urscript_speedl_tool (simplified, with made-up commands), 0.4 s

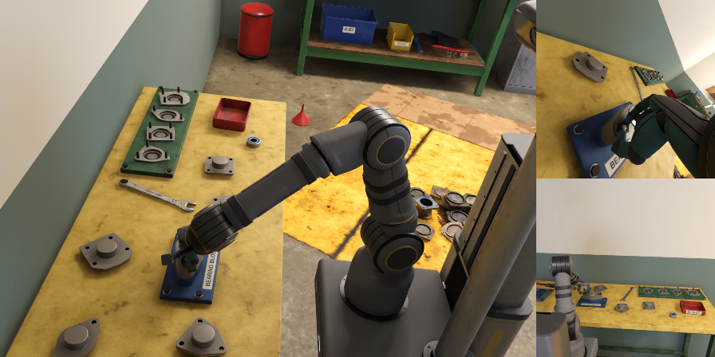R -79 771 768, -1 100 3, -37 -3 93, 6, tips 15 26 90, 15 51 92, 5 38 53. Base. Camera 836, 6 58 81, 99 -11 0

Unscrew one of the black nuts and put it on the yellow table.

speedl(in_tool([0.000, 0.003, 0.000, 0.00, 0.06, -1.70]), a=5)
rq_move(255)
set_thumb([0.000, 0.000, 0.000])
set_index([0.000, 0.000, 0.000])
set_middle([0.000, 0.000, 0.000])
set_base([0.000, -0.001, 0.000])
